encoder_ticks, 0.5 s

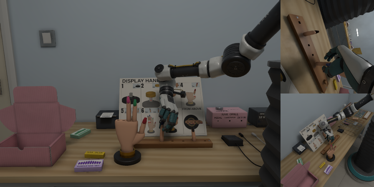R joints 22 39 56 77 -100 -149, 396 -428 81, 38 22 -90, -51 86 0, 25, tips 15 27 124, 23 67 125, 6 67 125, -10 40 66, -21 39 59. Torso joints 459. Base. Camera 362 423 387, 15 -97 -18, -99 -15 -2
2294,2487,2685,2921,911,356,25,15,27,124,23,67,125,6,67,125,-10,40,66,-21,39,59,459,0,0,2048

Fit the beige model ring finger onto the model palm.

2309,2480,2655,2907,911,339,23,15,28,124,24,66,126,6,66,125,-10,40,66,-21,39,60,459,0,0,2048
